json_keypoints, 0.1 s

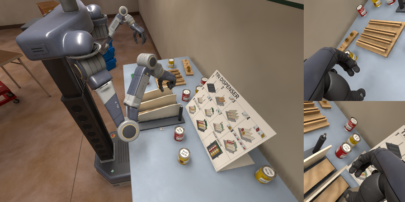R 408 -124 196, 0 -1 -100, 94 35 -1, 34, tips 15 23 125, 23 71 126, 7 71 126, -10 40 66, -21 39 59. L 330 439 240, 0 0 -100, -87 49 0, 34, tips 15 -22 125, 23 -71 125, 6 -71 126, -10 -40 66, -21 -39 60. Base. Camera 247 -748 720, 9 71 -69, 98 -17 -5
{"right": {"points": [408.8, -123.5, 315.5, 383.1, -133.6, 195.7, 433.2, -114.9, 195.4], "thumb": [14.5, 22.6, 124.6], "index": [23.4, 71.0, 125.7], "middle": [6.5, 71.2, 125.6], "ring": [-10.0, 40.0, 66.0], "little": [-21.4, 39.2, 59.4]}, "left": {"points": [329.7, 438.9, 359.9, 306.7, 451.9, 239.8, 353.5, 425.3, 240.0], "thumb": [15.3, -22.2, 124.6], "index": [23.4, -70.9, 125.5], "middle": [6.5, -71.2, 125.8], "ring": [-10.0, -40.5, 65.7], "little": [-21.1, -39.1, 59.8]}, "base": [0.0, 0.0, 0.000]}

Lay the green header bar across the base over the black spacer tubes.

{"right": {"points": [403.0, -71.4, 305.1, 376.8, -79.6, 185.2, 427.7, -62.6, 184.9], "thumb": [14.6, 22.2, 124.6], "index": [23.4, 71.2, 125.7], "middle": [6.5, 71.2, 125.9], "ring": [-9.6, 40.1, 66.4], "little": [-21.2, 39.2, 59.4]}, "left": {"points": [329.7, 439.1, 359.8, 306.6, 452.2, 239.7, 353.6, 425.4, 239.9], "thumb": [15.4, -22.2, 124.6], "index": [23.9, -71.4, 125.6], "middle": [6.5, -71.3, 125.8], "ring": [-10.0, -40.4, 65.8], "little": [-21.2, -39.2, 59.5]}, "base": [0.0, 0.1, 0.000]}
